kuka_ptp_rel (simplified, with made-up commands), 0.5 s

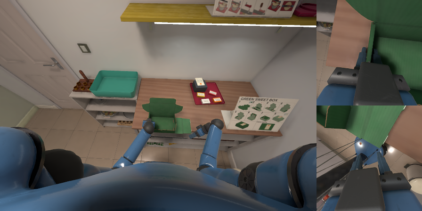R joints 25 -1 94 25 -107 -54, 379 -256 903, -6 47 -88, 54 -73 -43, 45. L joints -26 -7 93 -26 -57 31, 488 109 886, 60 12 -79, -1 -99 -16, 20. Torso joints 821. Base. Camera 97 5 1735, 55 3 -83, 5 -100 0

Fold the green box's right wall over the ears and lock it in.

R: PTP_REL {A1 8.82, A2 -0.35, A3 -9.76, A4 7.75, A5 4.80, A6 6.31}
L: GRIP(19.4)
